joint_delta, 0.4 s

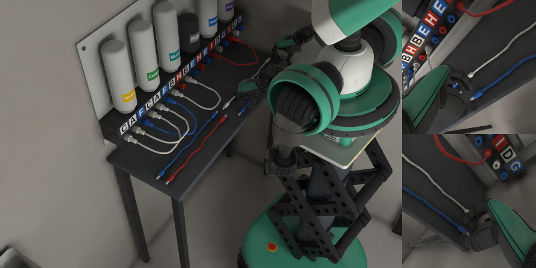R joints -5 13 16 121 23 -75 -21, 432 -327 50, 6 -11 -99, 98 21 4, 24, tips 15 27 125, 24 66 125, 6 66 125, -10 40 66, -22 40 59. L joints 7 1 -48 115 -33 -98 45, 374 -4 54, 1 13 -99, -99 -15 -3, 23, tips 15 -27 125, 24 -66 125, 6 -66 125, -10 -40 66, -22 -39 59. Torso joints 294. Base. Camera -392 1025 1241, 48 -49 -73, -73 -68 -3

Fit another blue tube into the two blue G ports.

R505500489477487510522499t500500500i500500500m500500500r500500500l501500499 L493498513481508520522500t500500500i500500500m500500500r500500500l500500500 B500500500
